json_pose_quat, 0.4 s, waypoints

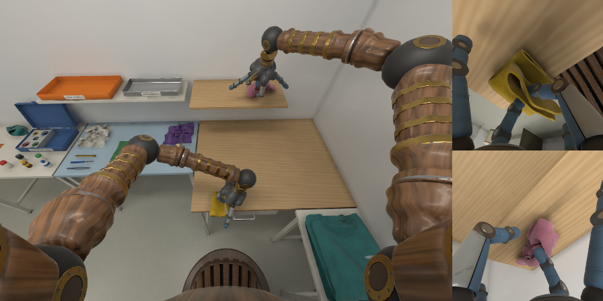R 915 -173 1225, 34 1 -94, 94 2 34, 43, tips 0 -32 178, 145 0 158, 0 31 179, -146 0 158. L 451 -1 834, 1 31 -95, -3 -95 -31, 4, tips 0 12 174, 127 0 171, 0 -12 174, -126 0 172. Base. Head 0 52. Camera 114 -2 1730, 61 0 -79, 0 -100 0
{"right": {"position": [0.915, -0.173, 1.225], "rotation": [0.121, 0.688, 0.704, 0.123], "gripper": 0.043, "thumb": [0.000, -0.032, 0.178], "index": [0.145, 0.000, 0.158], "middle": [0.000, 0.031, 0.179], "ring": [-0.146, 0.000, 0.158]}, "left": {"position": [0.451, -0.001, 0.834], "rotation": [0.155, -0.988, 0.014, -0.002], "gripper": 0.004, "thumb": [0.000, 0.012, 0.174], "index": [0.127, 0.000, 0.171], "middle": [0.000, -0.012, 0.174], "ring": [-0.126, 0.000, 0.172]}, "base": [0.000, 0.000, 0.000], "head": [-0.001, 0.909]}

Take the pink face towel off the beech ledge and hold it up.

{"right": {"position": [0.916, -0.172, 1.225], "rotation": [0.122, 0.688, 0.705, 0.123], "gripper": 0.044, "index": [0.146, 0.000, 0.158], "middle": [0.000, 0.033, 0.179]}, "left": {"position": [0.451, -0.007, 0.836], "rotation": [0.156, -0.988, 0.010, -0.001], "gripper": 0.035, "thumb": [0.000, 0.028, 0.179], "index": [0.146, 0.000, 0.157], "middle": [0.000, -0.028, 0.179], "ring": [-0.146, 0.000, 0.157]}, "head": [0.000, 0.909]}
